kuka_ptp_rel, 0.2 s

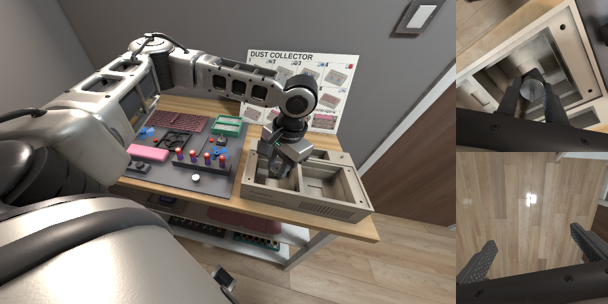R joints -17 121 23 80 -61 98 -128, 398 -479 1091, 0 0 -100, 77 64 0, 110. L joints 98 37 -99 111 92 -83 53, 406 112 897, 4 -1 -100, 36 93 0, 32. Torso joints 351. Base. Head 37 44. Camera 105 50 1228, 57 44 -69, 61 -79 0

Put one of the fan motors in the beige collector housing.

R: PTP_REL {A1 0.06, A2 -0.02, A3 -0.01, A4 0.06, A5 -0.02, A6 0.01, A7 0.04}
L: PTP_REL {A1 -2.91, A2 0.92, A3 -1.77, A4 2.14, A5 -5.87, A6 3.70, A7 2.62}
L: GRIP(22.0)
